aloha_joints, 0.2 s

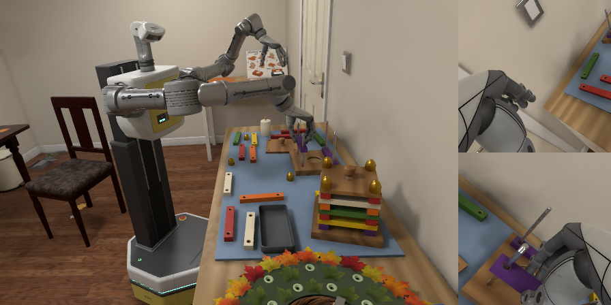R joints 93 35 -81 73 -100 54 -147, 715 49 116, 0 0 -100, 87 49 0, 19, tips 16 33 134, 25 68 135, 6 67 135, -11 66 131. L joints -6 87 51 124 94 -97 31, 426 524 317, 0 0 -100, -100 0 0, 104, tips 9 10 133, 25 -112 135, 7 -113 135, -11 -113 131. Torso joints 648. Base. Camera 1001 -976 558, -46 78 -42, 88 47 -8
[-0.112, 1.520, 0.892, 2.169, 1.635, -1.693, 0.541, 1.00, 0.009, 0.010, 0.133, 0.025, -0.112, 0.135, 0.007, -0.113, 0.135, -0.011, -0.113, 0.131, 1.625, 0.611, -1.406, 1.267, -1.740, 0.944, -2.566, 0.18, 0.016, 0.033, 0.134, 0.025, 0.068, 0.135, 0.006, 0.067, 0.135, -0.011, 0.066, 0.131, 0.648, 0.000, 0.000, 0.000]

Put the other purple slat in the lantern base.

[-0.112, 1.519, 0.893, 2.170, 1.635, -1.695, 0.541, 1.00, 0.009, 0.010, 0.133, 0.025, -0.112, 0.135, 0.007, -0.113, 0.135, -0.011, -0.113, 0.131, 1.577, 0.592, -1.432, 1.273, -1.795, 0.894, -2.532, 0.04, 0.017, 0.053, 0.127, 0.023, 0.057, 0.131, 0.007, 0.062, 0.133, -0.011, 0.063, 0.130, 0.648, 0.000, 0.000, 0.000]
